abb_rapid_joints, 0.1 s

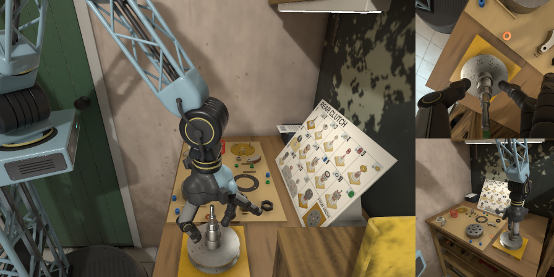R joints 54 34 11 114 -10 32 -45, 485 -419 102, 1 0 -100, 99 17 1, 59, tips 0 -42 176, 30 121 160, 0 40 178, -30 121 160. Torso joints 530. Camera 329 -831 570, 31 83 -46, 93 -37 -4
MoveAbsJ [54.0,33.6,11.2,114.3,-10.5,32.5,-45.3], vmax, fine, tool0;
g_MoveTo 59.2;
Set_thumb [0.0,-42.2,175.7];
Set_index [30.3,121.4,160.1];
Set_middle [0.0,40.3,178.0];
Set_ring [-30.3,121.4,160.1];
Set_torso [530.2];

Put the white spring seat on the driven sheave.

MoveAbsJ [52.6,29.7,11.8,116.3,-9.3,34.3,-43.4], vmax, fine, tool0;
g_MoveTo 62.8;
Set_thumb [0.0,-44.7,175.7];
Set_index [30.3,123.9,157.7];
Set_middle [0.0,42.3,178.0];
Set_ring [-30.3,123.8,157.8];
